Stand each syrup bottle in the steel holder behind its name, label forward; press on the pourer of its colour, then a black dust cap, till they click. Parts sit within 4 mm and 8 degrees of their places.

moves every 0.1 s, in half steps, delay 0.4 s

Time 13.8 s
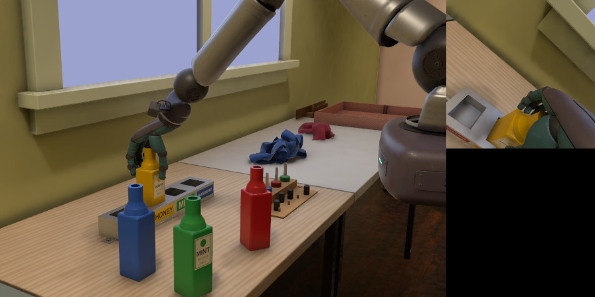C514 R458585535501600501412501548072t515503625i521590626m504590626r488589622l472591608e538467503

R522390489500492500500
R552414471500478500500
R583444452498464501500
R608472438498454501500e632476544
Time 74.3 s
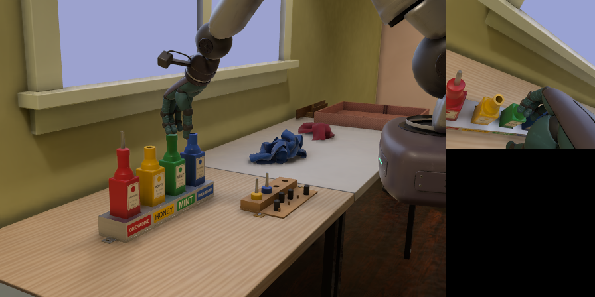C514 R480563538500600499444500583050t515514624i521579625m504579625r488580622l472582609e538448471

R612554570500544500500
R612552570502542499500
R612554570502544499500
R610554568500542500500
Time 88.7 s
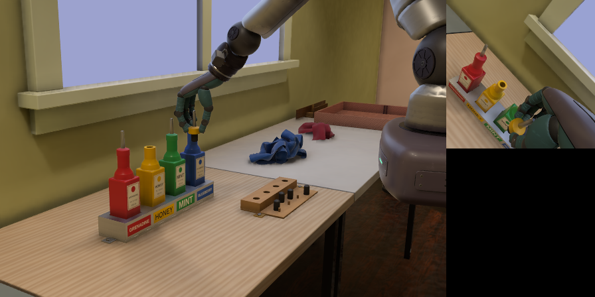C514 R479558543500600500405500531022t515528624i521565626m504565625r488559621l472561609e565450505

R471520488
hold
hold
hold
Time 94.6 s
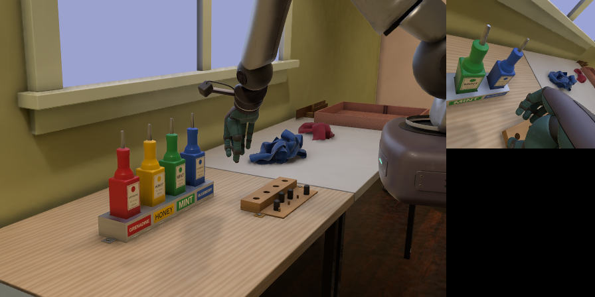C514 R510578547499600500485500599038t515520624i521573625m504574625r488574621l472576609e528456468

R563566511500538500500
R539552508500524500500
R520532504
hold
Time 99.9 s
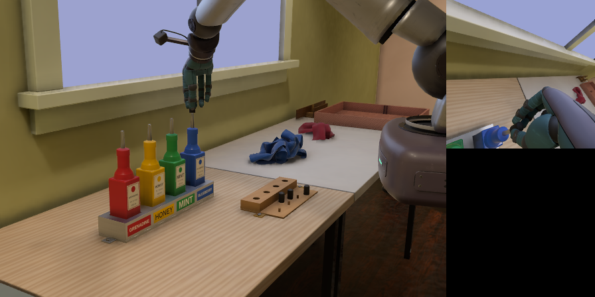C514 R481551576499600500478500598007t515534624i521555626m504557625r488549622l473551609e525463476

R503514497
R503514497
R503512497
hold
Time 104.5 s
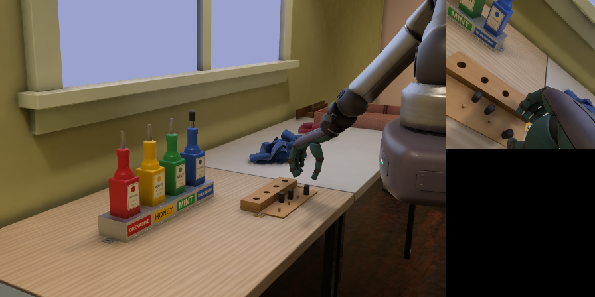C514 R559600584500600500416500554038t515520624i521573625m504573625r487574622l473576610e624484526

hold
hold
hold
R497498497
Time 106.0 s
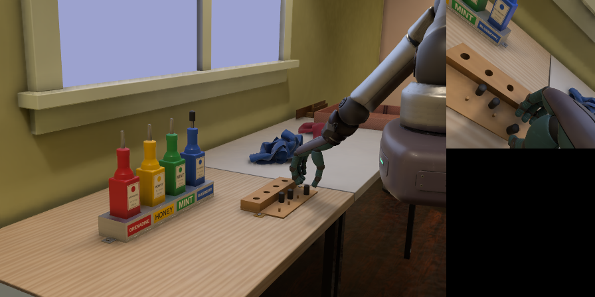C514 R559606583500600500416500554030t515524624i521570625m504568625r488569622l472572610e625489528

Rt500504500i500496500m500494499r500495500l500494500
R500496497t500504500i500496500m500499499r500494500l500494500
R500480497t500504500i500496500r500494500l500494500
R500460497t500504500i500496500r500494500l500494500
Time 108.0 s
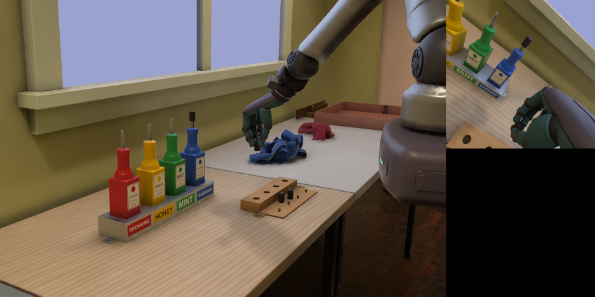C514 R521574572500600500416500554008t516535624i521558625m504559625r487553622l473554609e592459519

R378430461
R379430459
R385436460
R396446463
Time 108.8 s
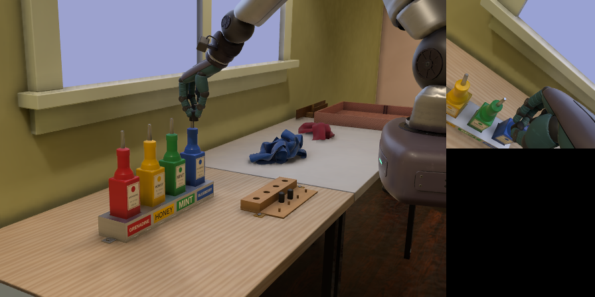C514 R481552559500600500416500554008t516535624i521558625m504559625r487553622l473554609e561449500

hold
hold
hold
hold
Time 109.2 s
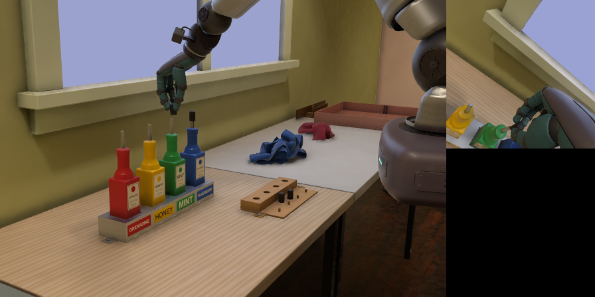C514 R470549555500600500416500554008t516535624i521558625m504559625r487553622l473554609e553450496

hold
R504498499
hold
hold
R503498500
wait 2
R502500499
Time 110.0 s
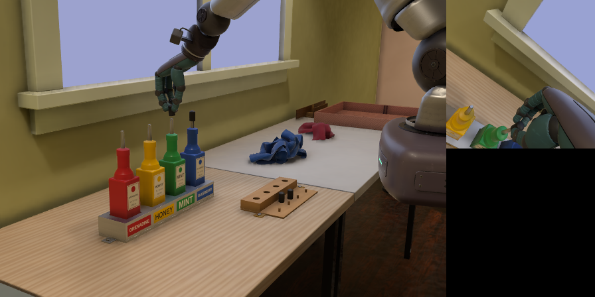C514 R470549555500600500416500554008t516535624i521558625m504559625r487553622l473554609e553450496

R500504497
R499508496
R500512497
R500512497
R502512499
R502512499
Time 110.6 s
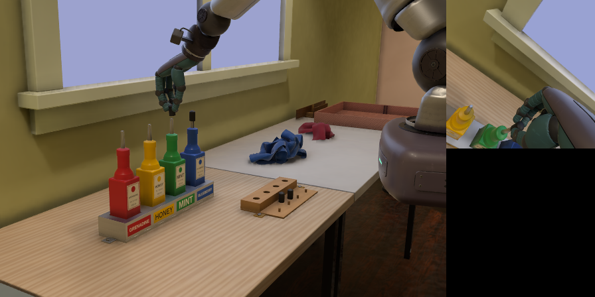C514 R470549555500600500416500554008t516535624i521558625m504559625r487553622l473554609e553450496

R503514500
R503514500
R504514499
R504512499
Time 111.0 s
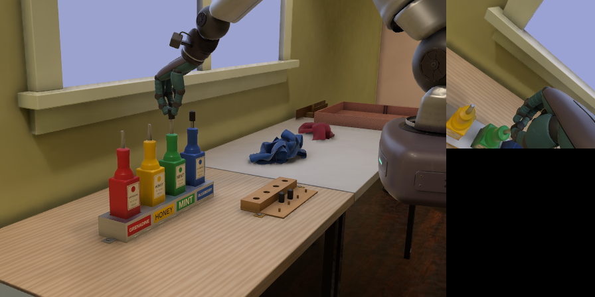C514 R469552555500600500416500554008t516535624i521558625m504559625r487553622l473554609e552451497

R504512499m500495498
R502510499
R502506499
hold
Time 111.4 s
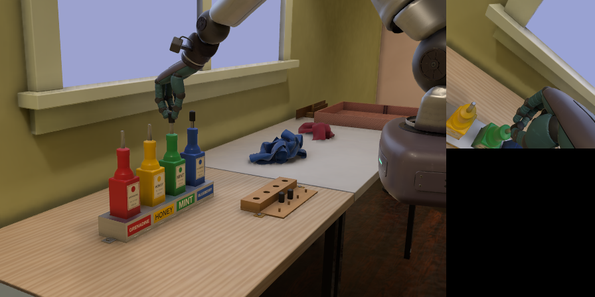C514 R469554555500600500416500554008t516535624i521558625m504559625r487553622l473554609e552452498

hold
R502510499t500511497i500494498
R502518499t500514495i499493497m500494497
R502526499t500516494i499492497
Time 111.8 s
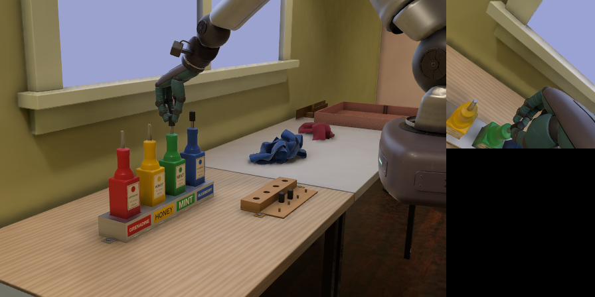C514 R470556555500600500416500554008t516535624i521557625m504558625r487553622l473554609e551453499

R503532500t501518493m501494497
R504532499t501519493i500493498
Ri500492497m501495499
hold
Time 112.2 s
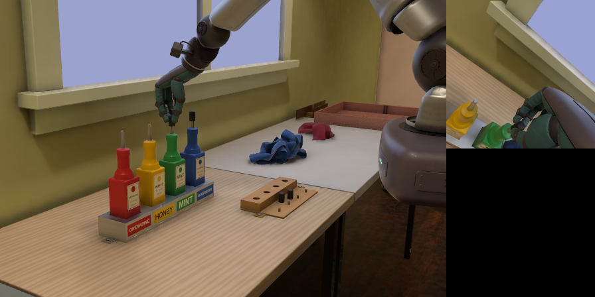C514 R469556555500600500416500554006t516536624i521555624m504557624r487553622l473554609e551453499

Rt501518493i499492497
hold
hold
R504510499t500509497i499496498m500497499
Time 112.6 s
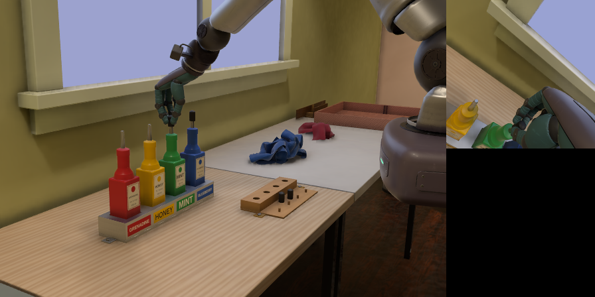C514 R469557555499600501416499554005t516537623i522555624m504558624r487553622l473554609e550454499

R504498499t500499500i500499500m500499500
R503496500t500498500i500502500m500502500r500502500l500502500
R503494500t500496500i501504500m500504500r500505500l500505500
R504480499t499490500i500513500m500511500r500517500l499514500
R508460501t499485501i500519501m500515501r500520500l499515501
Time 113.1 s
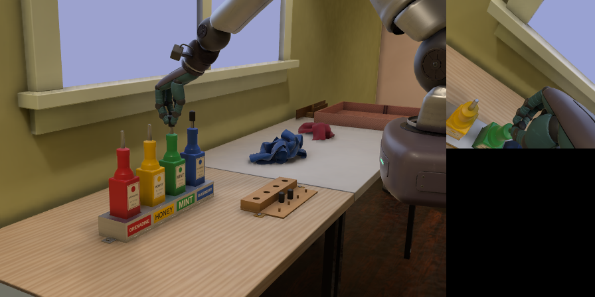C514 R469557555500600501416499554005t517536623i521555624m504558624r487553622l473554609e550454499

R522438504500506500500t499488501i499514501m500511501
R542430508500516500500t499494501i499506501l501509500
R573460516500530500500r500502500
R602498522500542500500
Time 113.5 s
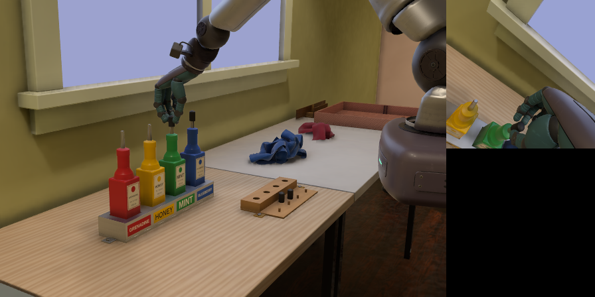C514 R470555555500600500416500554026t516526624i522567625m504568624r487567622l472566609e552452498

R619538526500550500500l500502500
R624560530500552500500
R620572528500554500500
R617580528500554500500
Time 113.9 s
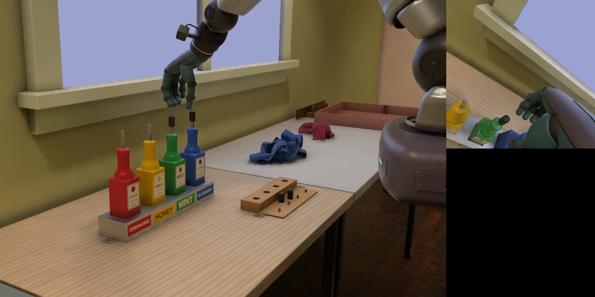C514 R477547557500600500421500562038t515520625i521573626m504573625r487574622l473575609e555447494

R616586526500554500500
R614588528500554500500
R613590526502554499500
R613590526502554499500
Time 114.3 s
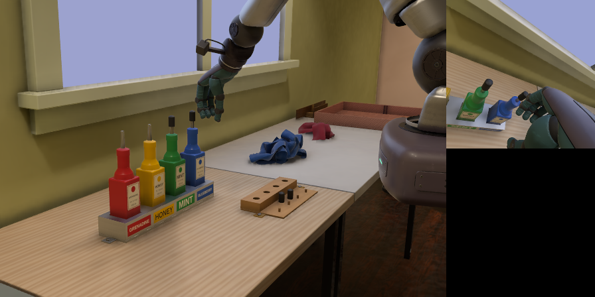C514 R496557562500600499443500582038t515520625i521573626m504573625r487574622l473576609e553445489

R613590526502554499500
R613590526502554499500
R613590526502554499500
R610590526502552499500
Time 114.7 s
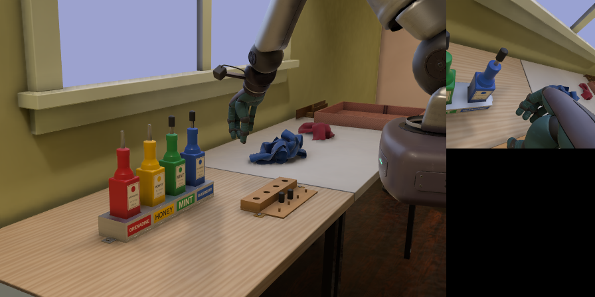C514 R516573567500600499474501596038t515520625i521573626m504573625r487574622l473576609e543452489

R602586522500548500500
R589582520500542500500
R564568513500530500500
R541554507502520499500
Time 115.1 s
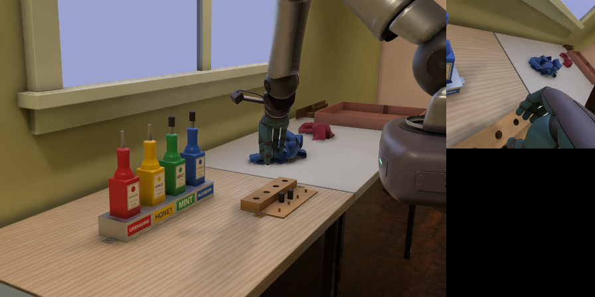C514 R532586571500600500500500600038t515520625i521573626m504573625r487574622l473576609e536460493

R521534503
hold
hold
hold
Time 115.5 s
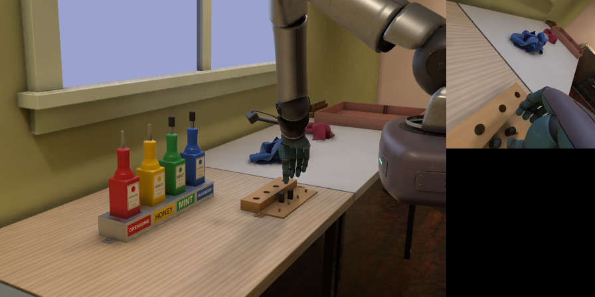C514 R546600575500600500523500597038t515520625i521573626m504573625r487574622l473576609e530475500

hold
R502512499t500506500i500494500m500496501r500494500l500496500
R502524499
R502534499t500506500i500494500m500495500r500494500l500496500
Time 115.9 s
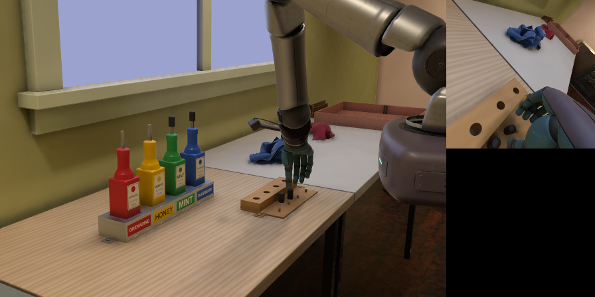C514 R547603575500600500525500597038t515520625i521573626m504573625r487574622l473576609e529478500

R502532499t500506500i500494500m500494500r500494500l500496500
R502522499t500505500i500494500m500494500r500494500l500495500
R502512499t500505500i500494500m500494500r500494500l500495500
Rt500505500i500494500m500494500r500494500l500495500
Rt500505500i500494500m500494500r500494500l500494500
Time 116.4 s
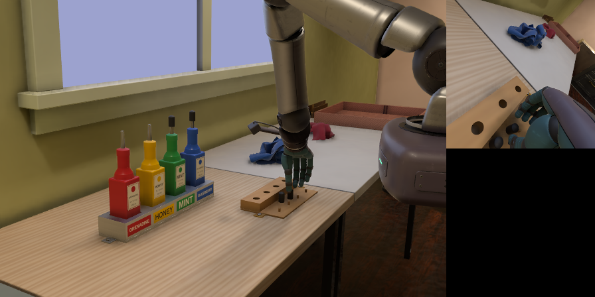C514 R547606575500600500525500597028t515526625i521567626m504569626r487569622l472572609e528480502

Rt500505500i500494500m500494500r500494500l500494500
R502496499t500501499i500498499m500494499r500494499l500494500
R502480499m500494499r500494499l500494500
R500460497t500508498i500495499m500499499r500495500l500492500
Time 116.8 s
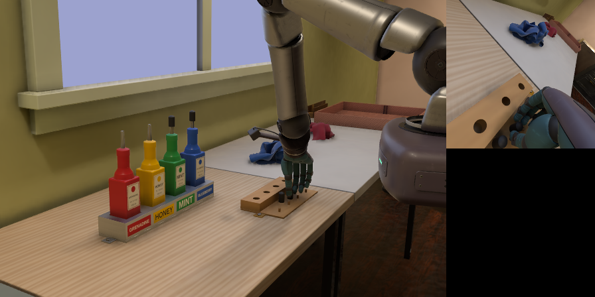C514 R547609575500600500525500597013t515532625i521559626m504561626r487560622l472566610e528482503

R496434495t501514497i500493499m500499499
R488418492500496500500r500498500
R463410482500490500500i499493497m500496498
R433412469500482500500t501510497i499492497
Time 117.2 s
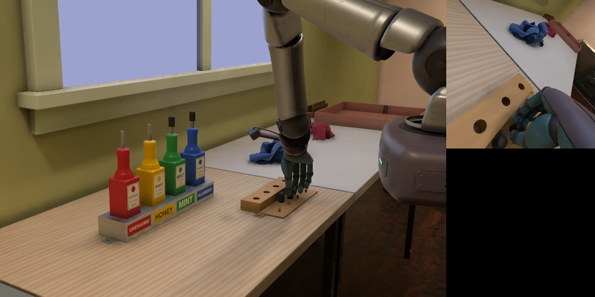C514 R547607575500600500525500597010t515532625i521557625m504556626r487553621l472558610e528480502

R408418458500476500500t502510497m501495498
R391426452500472500500
R386430448500470500500
R382432447498470501500
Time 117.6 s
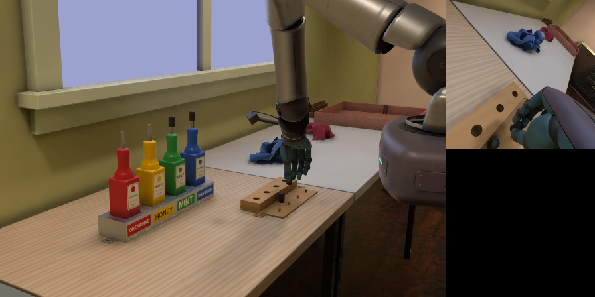C514 R545596574500600500523500597007t514535625i521557626m503558626r487551622l472553610e529473497

R382432447498470501500
R380432445498470501500
R382432447500468500500
R380432448500468500500
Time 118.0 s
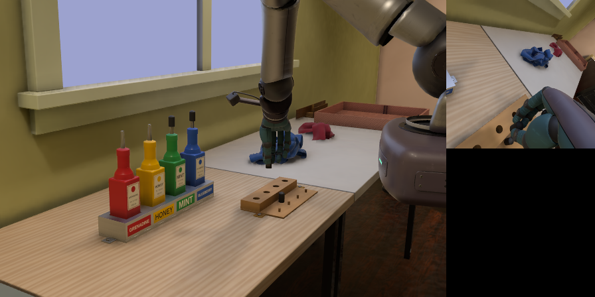C514 R529584567500600500509500600007t515535625i521557626m504558626r487550622l472553610e527464483

R382432447500468500500e500482433
R380432448500468500500
R382432447500470500500
R382432447501470502500
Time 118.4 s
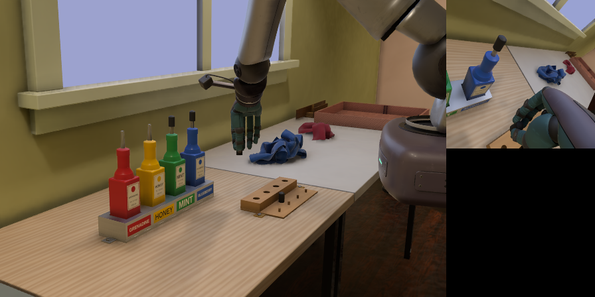C514 R507572557500600500489500599007t515535625i521557626m504558626r487550622l472553610e526458467

R382432447500470503500
R383434448498470501500
R387440450498470501500
R398448456500472500500
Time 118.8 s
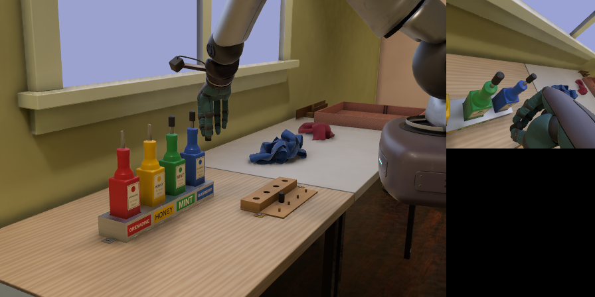C514 R489562550501600500474500597007t515535625i521557626m504558626r487550622l472553610e526456459

R422470465500478500500
R448492477501486502500
R473504487
R488504495
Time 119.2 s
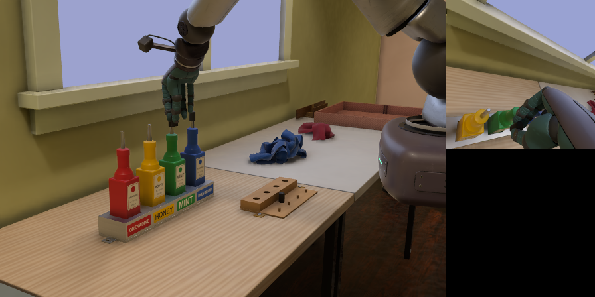C514 R468551540500600500456500590007t515535625i521557626m504558626r487550622l472553610e527455454

hold
hold
hold
hold
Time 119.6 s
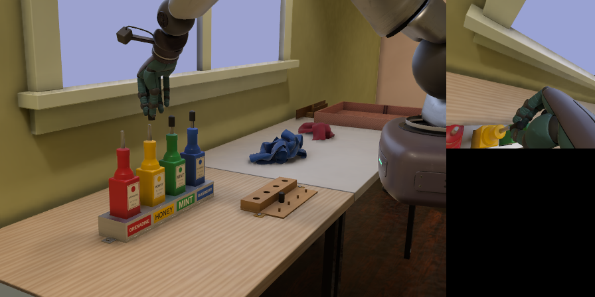C514 R459549536500600500449500586007t515535625i521557626m504558626r487550622l472553610e526456454

hold
hold
R504498502t503511497i499492497
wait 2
R503502500
R501506502
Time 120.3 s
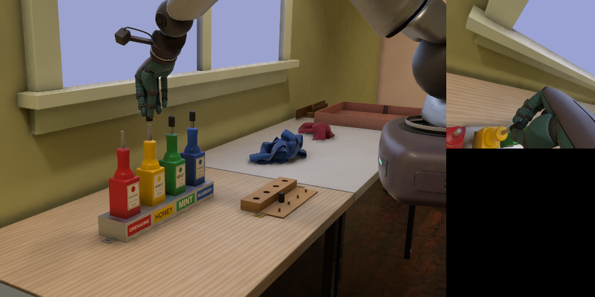C514 R459549536500600500449499586007t515535625i521557626m504558626r487550622l472553610e526456454

R501510502
R501512502t501512496
R503512500i500491497
R503512500
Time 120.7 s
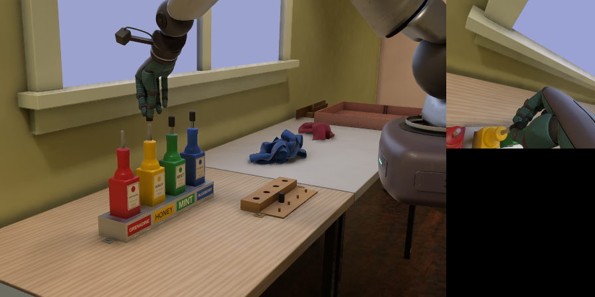C514 R459549536500600500449499586007t516535625i521557626m504557626r487550622l472553610e526456454

R503512500
R503514500
R503514500
R503514500
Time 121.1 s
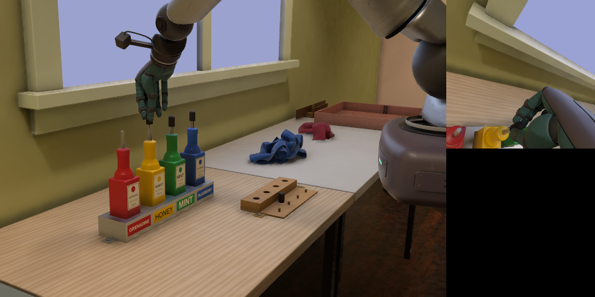C514 R459552536500600500449500586007t515535625i522557626m504557626r487550622l472553610e525457454

R503512500
R503512500
R503510500
Rt502512496
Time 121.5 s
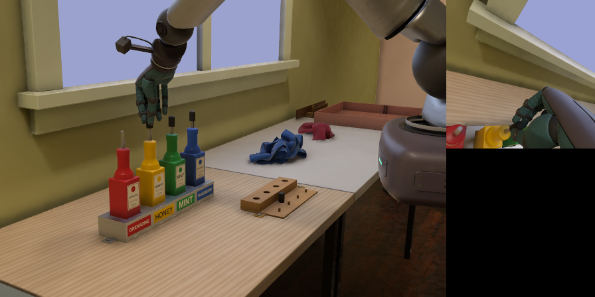C514 R459554536500600500449500586007t515535625i522557626m504557626r487550622l472553610e524458455

hold
hold
R503510500t503518494i498488495m500494497
R503518500t503521493i498486495m500493497
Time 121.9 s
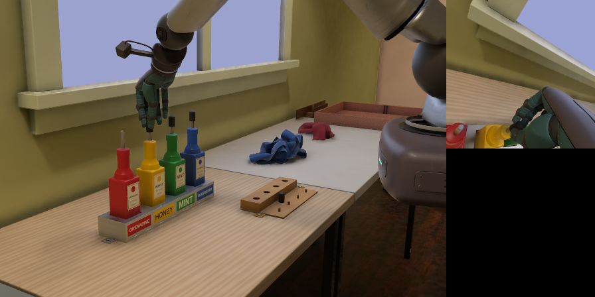C514 R459556536500600500449500586007t515535625i522557626m504557626r487550622l472553610e524458455

R503526500t504522492
R503532500499500498500
R506532500
R506530500t502522492i499487495m501495498
hold
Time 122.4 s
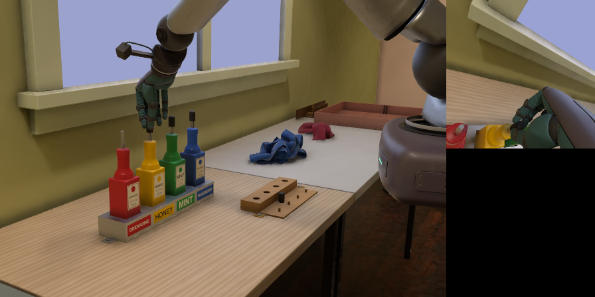C514 R459556536499600501449499586006t515535624i521556626m504556625r487550622l472553610e524459455

hold
R506512500t501512497i499494498m500497499
R506498500t500501500i499500500m499500500
R506496500t500498500i500502500m500502500r500502500l500502500
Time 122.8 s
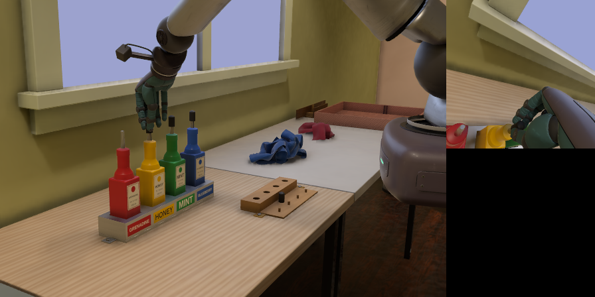C514 R458557536499600501449498586005t516535624i522556626m504556625r487550622l472553610e523459456

R506494500t500496500i500504500m500504500r500505500l500505500
R506480500t500491499i500512499m500510500r500517500l500515500
R508462501t500483499i500521499m500515500r500522501l500520500
R518440505500504500500t500489499i500515499m500513500r500517500
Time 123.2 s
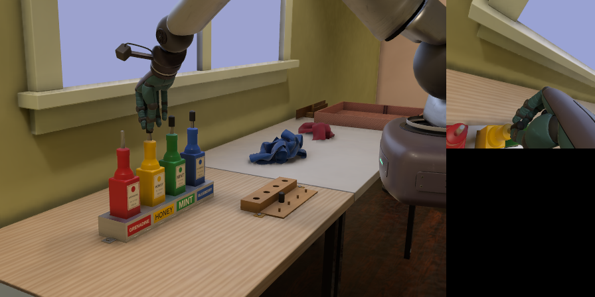C514 R458557536500600500449500586009t515534625i521557626m504557625r487551621l472553610e523459455

R537432512500512500500t500494500i500506500r500509500l501510499
R568456526500524500500
R595492536500536500500t500501500
R612528543500542500500
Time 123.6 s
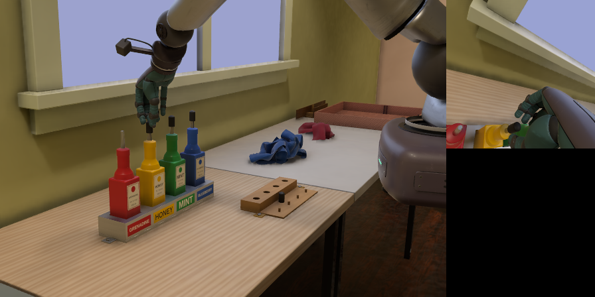C514 R459553536500600500449500586033t515522624i521572625m504569625r487569622l472570610e524458455

R617550546500546500500
R617562546500546500500
R615570543500548500500
R613576542500546500500
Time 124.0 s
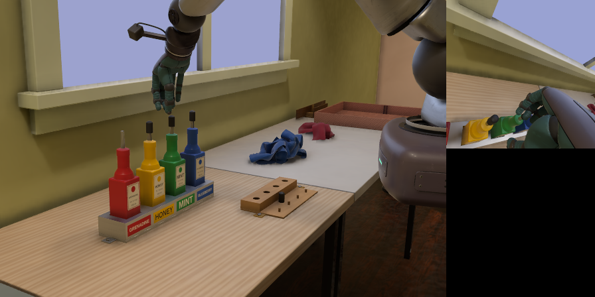C514 R472548541500600500464500593039t515520624i521574625m504573625r487574622l473576609e528454452

R611578541500546500500
R609580540500546500500
R608582541500546500500
R608582541500548500500
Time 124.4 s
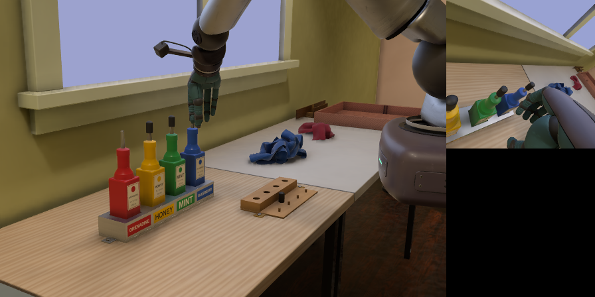C514 R488558548500600500487500599039t515520624i521574625m504573625r487574622l473576609e525458452

R608582541500548500500
R609582540502546499500
R608582538502546499500
R606582540500546500500
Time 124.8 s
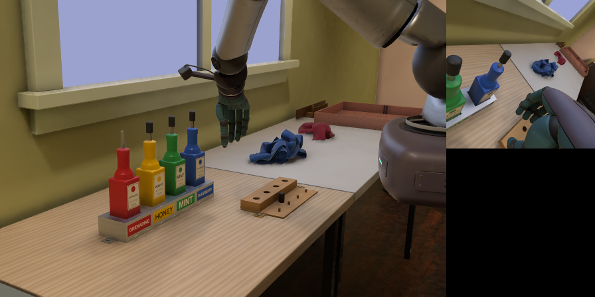C514 R505571555500600500513500599039t515520624i521574625m504574625r487574622l473576609e518466456

R605580538500546500500e478588559
R597578535500542500500
R583574531500536500500
R559564522500526500500
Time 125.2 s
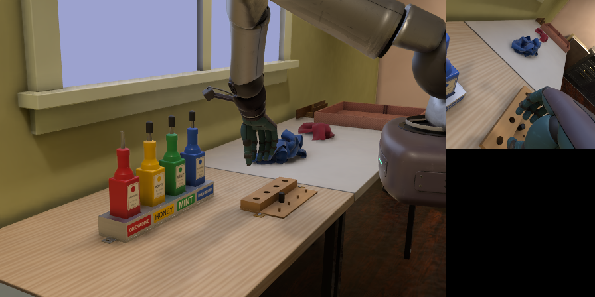C514 R525586562500600500541500591039t515520624i521574625m504574625r487574622l473576609e512481465

R537550512
R518532505
hold
hold
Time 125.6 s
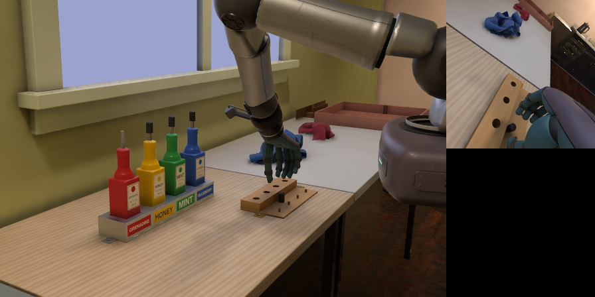C514 R538598568500600500559500580039t515520624i521574625m504574625r487574622l473576609e509493475

R503500500
hold
hold
R502512499500502500500t500504500i500495500m500496500r500495500l500494500
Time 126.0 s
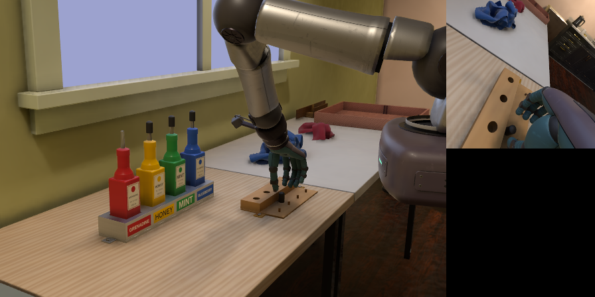C514 R540602568500600500562500579039t515520624i521574625m504574625r487574622l473576609e509497477

R502526499
R500534497i500495500m500496501r500494500
R502532499t499503501i500495500m500496501r500494500l500495500
R503522497t499503500i500495500m500495500r500494500l500495500
R502512499t500504500i500495500m500494500r500494500l500495500
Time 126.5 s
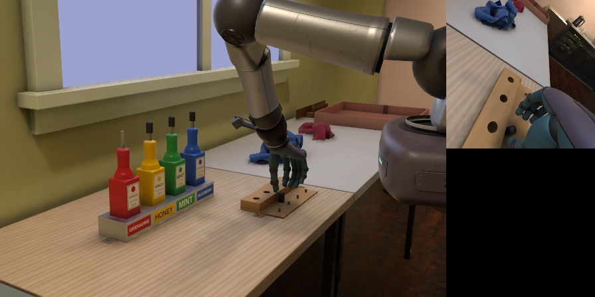C514 R541604568500600500562500578033t516523624i521570625m504571625r487570622l473572609e509498477

Rt500505500i500494500m500494500r500494500l500496500
Ri500494500m500495500r500494500l500496500
Rt500504500i500494500m500494500r500494500l500496500
R502496499t500505500i500494500m500494500r500494500l500496500
